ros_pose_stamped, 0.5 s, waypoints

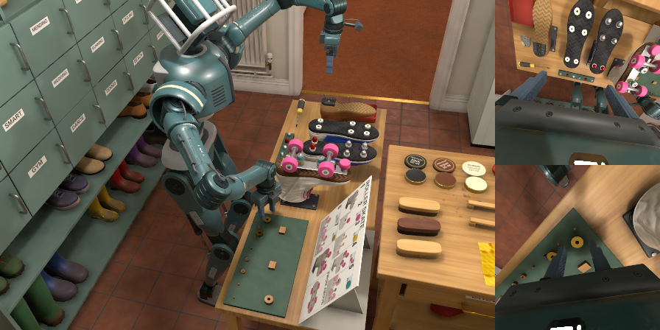R 319 -207 49, 0 0 -100, 50 86 0, 43. L 472 223 435, 0 0 -100, 0 -100 0, 110. Base. Camera 624 -1265 1257, -24 71 -66, 96 27 -7
right_pose: {position: {x: 0.3191, y: -0.2067, z: 0.0487}, orientation: {x: -0.261, y: -0.965, z: 0.000, w: 0.002}}
right_gripper: {position: 0.0426}
left_pose: {position: {x: 0.4725, y: 0.2226, z: 0.4346}, orientation: {x: 1.000, y: 0.000, z: 0.000, w: 0.000}}
left_gripper: {position: 0.1100}
base: {forward: 0.0000, left: 0.0000, turn_left: 0.000}

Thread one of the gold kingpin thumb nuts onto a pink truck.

right_pose: {position: {x: 0.3198, y: -0.2076, z: 0.0169}, orientation: {x: -0.261, y: -0.965, z: 0.000, w: -0.002}}
